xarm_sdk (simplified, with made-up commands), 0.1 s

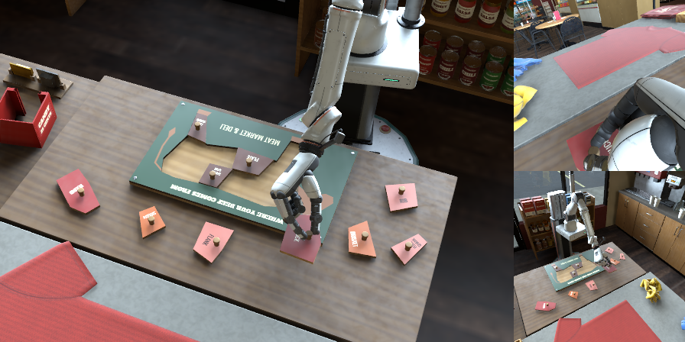R 784 -91 98, 62 41 -67, 54 -84 -1, 3, tips 21 49 176, 23 81 178, 9 64 89, -15 61 79, -31 59 72. Base. Camera 1728 -87 1487, -62 -9 -78, -15 99 1
arm.set_servo_cartesian([784.4, -91.0, 97.5, -178.7, -47.9, 31.5])
arm.set_gripper_position(18)
arm.move_thumb(20.8, 48.5, 176.4)
arm.move_index(22.6, 81.1, 178.4)
arm.move_middle(9.3, 64.3, 89.2)
arm.move_ring(-14.5, 60.7, 79.3)
arm.move_little(-31.1, 59.4, 72.0)
base.move(0.0, 0.0, 0.0)

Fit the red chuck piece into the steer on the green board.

arm.set_servo_cartesian([776.8, -98.0, 97.7, -179.6, -47.8, 26.2])
arm.set_gripper_position(0)
arm.move_thumb(22.4, 63.3, 171.8)
arm.move_index(24.7, 67.4, 173.4)
arm.move_middle(9.2, 63.8, 89.3)
arm.move_ring(-14.5, 60.5, 79.3)
arm.move_little(-30.3, 59.0, 72.4)
